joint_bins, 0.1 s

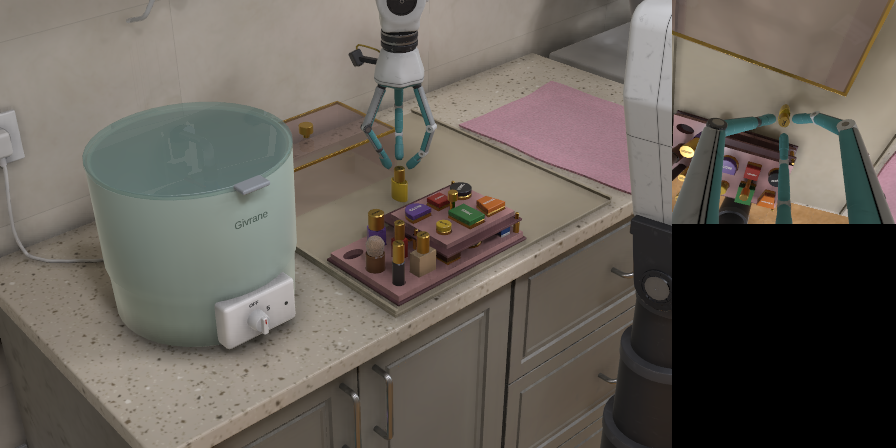R joints 75 39 -81 84 -102 88 -25, 566 -150 85, 0 1 -100, -36 -93 -1, 29, tips 0 -21 199, 18 11 199, -18 10 199. Torso joints 434. Base. Camera -387 1062 879, 58 -63 -51, -75 -66 -4

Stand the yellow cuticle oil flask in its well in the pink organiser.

127 127 127 127 127 127 129 42 128 128 128 128 128 128 128 128 128 128 128 128 128
